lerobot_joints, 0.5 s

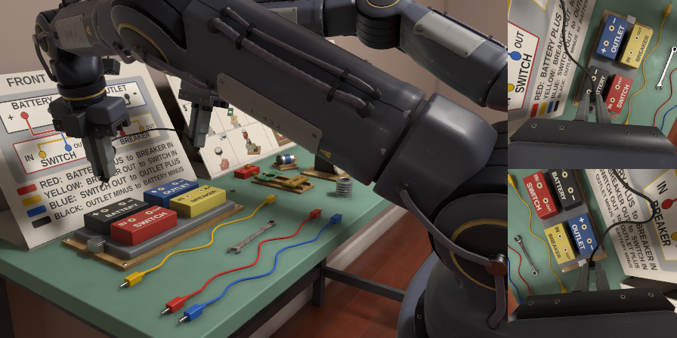R joints 1 64 30 41 -36 79 -55, 671 -98 126, 6 21 -98, 97 -26 0, 11. L joints 2 62 24 41 -30 79 -60, 673 127 125, 5 -21 -98, -97 -26 0, 11. Torso joints 525. Base. Camera 16 619 374, 56 -77 -30, -81 -58 0
{"right_j1.pos": 0.7, "right_j2.pos": 63.9, "right_j3.pos": 29.7, "right_j4.pos": 40.9, "right_j5.pos": -35.6, "right_j6.pos": 79.0, "right_j7.pos": -55.3, "right_grip.pos": 10, "left_j1.pos": 1.6, "left_j2.pos": 62.3, "left_j3.pos": 24.1, "left_j4.pos": 40.8, "left_j5.pos": -30.1, "left_j6.pos": 78.7, "left_j7.pos": -60.0, "left_grip.pos": 10, "t1.pos": 524.7, "forward.pos": 0.0, "left.pos": 0.0, "turn_left.pos": 0.0}

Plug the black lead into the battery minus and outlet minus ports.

{"right_j1.pos": 4.1, "right_j2.pos": 62.8, "right_j3.pos": 32.6, "right_j4.pos": 44.8, "right_j5.pos": -32.8, "right_j6.pos": 74.0, "right_j7.pos": -56.3, "right_grip.pos": 0, "left_j1.pos": 6.2, "left_j2.pos": 60.9, "left_j3.pos": 27.9, "left_j4.pos": 45.1, "left_j5.pos": -26.1, "left_j6.pos": 73.2, "left_j7.pos": -62.1, "left_grip.pos": 0, "t1.pos": 524.7, "forward.pos": 0.0, "left.pos": 0.0, "turn_left.pos": 0.0}
